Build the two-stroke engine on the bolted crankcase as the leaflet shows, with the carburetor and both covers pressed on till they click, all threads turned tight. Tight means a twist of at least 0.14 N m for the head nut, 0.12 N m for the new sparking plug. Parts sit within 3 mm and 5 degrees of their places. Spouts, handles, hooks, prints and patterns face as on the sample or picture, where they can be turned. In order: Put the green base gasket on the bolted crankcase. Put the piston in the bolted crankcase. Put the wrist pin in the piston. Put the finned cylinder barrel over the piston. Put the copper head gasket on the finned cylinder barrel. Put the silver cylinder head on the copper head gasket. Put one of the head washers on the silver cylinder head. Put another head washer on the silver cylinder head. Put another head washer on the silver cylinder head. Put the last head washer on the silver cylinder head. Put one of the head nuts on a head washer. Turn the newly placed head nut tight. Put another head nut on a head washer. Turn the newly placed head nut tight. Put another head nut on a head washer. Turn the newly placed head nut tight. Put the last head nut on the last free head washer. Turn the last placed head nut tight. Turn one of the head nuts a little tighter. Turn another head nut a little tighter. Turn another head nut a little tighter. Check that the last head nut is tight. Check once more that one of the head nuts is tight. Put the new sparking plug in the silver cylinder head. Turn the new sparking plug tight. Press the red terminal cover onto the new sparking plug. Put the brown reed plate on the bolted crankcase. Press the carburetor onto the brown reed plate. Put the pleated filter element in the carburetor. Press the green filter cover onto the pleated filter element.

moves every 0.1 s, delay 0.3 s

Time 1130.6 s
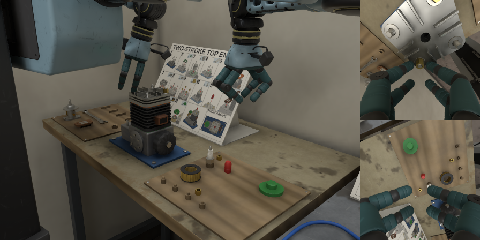C520 R536554431500600501408500462028t519477619i519522618m481521617r481479617e556491357 L463553472469595497509500400019t518518631i519482631m481483631r481517631e416476506

Rt500490499
hold
hold
R498505503500503500500t500512500i500488500m500487500r500512500 L499496500t500512500i500488500m500488500r500512500
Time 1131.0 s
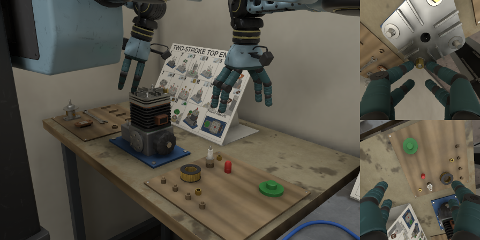C520 R536554431500600501408500462112t519436631i519563632m481563631r481437632e556491357 L463553472469595497509500400019t518518631i519482631m481483631r481517631e416476506

R497511508500508500500m500487500 L499493500t500522500i500478500m500477500r500523500
R495522516501516500500t500511500i500489500m500488500r500511500 L498486500
R494532523502523500500t500510499i500490499m500489499r500511499 L497483501t500515500
R493539528502530500500t500511500i500490500m500488500r500511500 L490488507t500505500
R492543531502535500500t500511500i500490500m500488500r500511500 L481499516m500498500
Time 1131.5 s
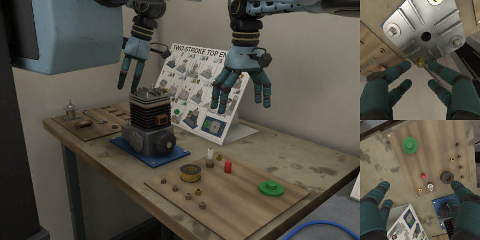C520 R536555432500600501406500465098t519443632i519558632m481557631r481443632e557492358 L463553472469595498509500400036t518526631i519473632m481473631r481527631e416475506

R491544533503538500500t500512500i500489500m500488500r500512500 L469516528
R491545534503539499500t500511500i500489500m500488500r500512500 L460528537500497500500
R491544533503536499500t500512500i500489500m500488500r500512500 L457533539500485498500e450512507
R492542530502531499500t500512500i500489500m500488500r500512500 L459533537501472496500
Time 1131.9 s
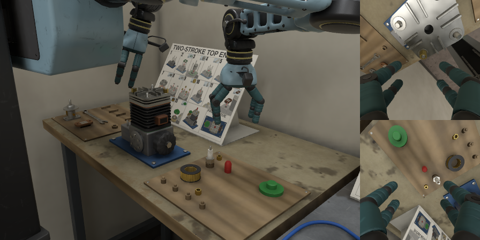C520 R534567441500600502400500496074t519456631i519546632m481544631r481455631e557498368 L461549474469595498509500400063t518540631i519461631m481460631r481540631e411473507

R493534524502523499500t500512500i500488500m500488500r500512500 L464528531502462495500i500499500
R495525518502515499500i500488500m500489500r500512500 L470524526503457495500
R497514510t500506500i500488500m500495500r500506500 L474520522504454495500
Rt500504500i500493500m500495500r500505500 L477518519505453495500
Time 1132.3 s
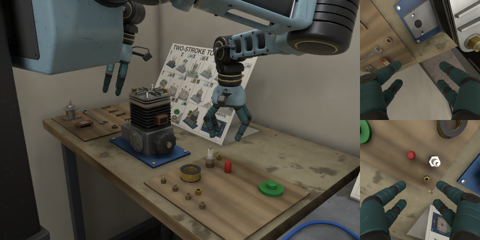C520 R531583452502600504407500538047t519471631i519534632m481531631r481469631e553506380 L448559487472596493523500403063t518540631i519461631m481460631r481540631e395477509

R500501500501501500500t500503499i500497499m500497499r500503499 L478517518506453495500
R500500499t500506498i500493497m500491497r500509497 L479517517506453496500
Rt500500499i500499500m500499500r500501500 L479516517506453497500
Rt500499501 L480516517507453498500
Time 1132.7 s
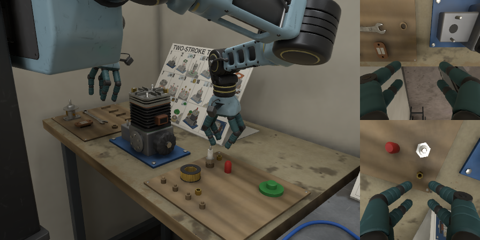C520 R530589457503600505413500550025t519480631i519521632m481521631r481478631e551510385 L438567495484598485570500428064t518540631i519460631m481460631r481540631e377482507

L479516517507453499500
L479517517507453500500
L478518519507453501500
L477518520507454502500
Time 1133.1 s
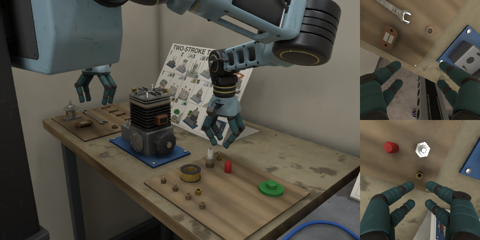C520 R530589457503600505413500550020t519482630i519519631m481517630r481482631e551510385 L431573501497599486597500477064t518540631i519460631m481460631r481540631e364486502

L475519522507457502500
L474520523506463503500
L477518521504474502500
L481514516502484502500
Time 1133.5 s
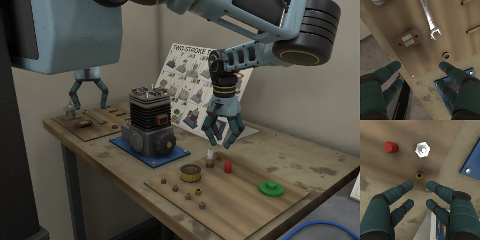C520 R530589457503600505413500550022t519481631i519520631m481519631r481481631e551510385 L424579508502600494595500532064t518540631i519460631m481460631r481540631e357488498

L488508509
L494503503501497500500
hold
hold
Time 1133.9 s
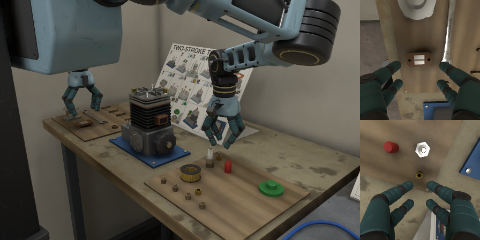C520 R530589457503600505413500550022t519481631i519520631m481519631r481481631e551510385 L416586516500600499578500563064t518540631i519460631m481460631r481540631e354490496

hold
hold
hold
L501499499
